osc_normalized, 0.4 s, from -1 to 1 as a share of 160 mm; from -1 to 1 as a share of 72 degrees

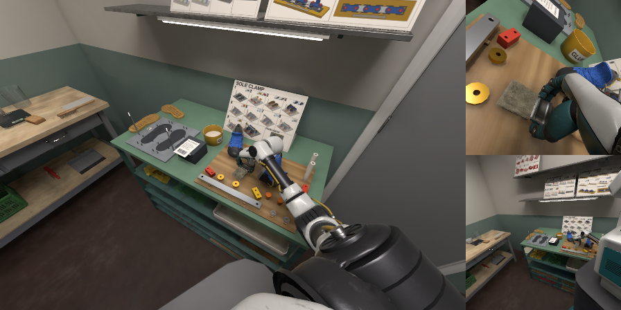R 511 -377 23, 0 1 -100, 95 30 0, 50, tips 15 14 125, 24 78 125, 6 79 125, -10 40 66, -21 39 60. Base. Head -30 45. Camera 65 -46 670, 61 -35 -71, -50 -87 0

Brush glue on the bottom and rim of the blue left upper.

[0.000, 0.000, 0.000, 0.000, 0.000, 0.000, 0.34, 0.005, 0.103, -0.018, -0.005, -0.042, -0.005, 0.000, -0.041, -0.011, 0.000, -0.001, -0.014, -0.001, 0.000, -0.019, 0.000, 0.000, 0.000, 0.000, 0.000]
